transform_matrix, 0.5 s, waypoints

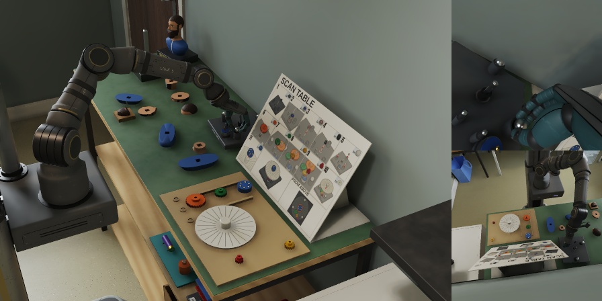R 621 55 56, 1 0 -100, 87 -50 1, 11, tips 13 27 104, 20 51 105, 5 51 105. Base. Camera -102 -1350 1037, 36 75 -56, 90 -44 0
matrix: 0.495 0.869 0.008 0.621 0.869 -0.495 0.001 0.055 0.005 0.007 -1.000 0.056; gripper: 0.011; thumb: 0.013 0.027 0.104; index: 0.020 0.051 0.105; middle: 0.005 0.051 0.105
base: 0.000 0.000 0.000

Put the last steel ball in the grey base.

matrix: 0.496 0.868 0.004 0.621 0.868 -0.496 0.003 0.055 0.005 0.002 -1.000 0.053; gripper: 0.018; thumb: 0.013 0.024 0.105; index: 0.020 0.055 0.105; middle: 0.005 0.054 0.105
base: 0.001 0.001 0.001
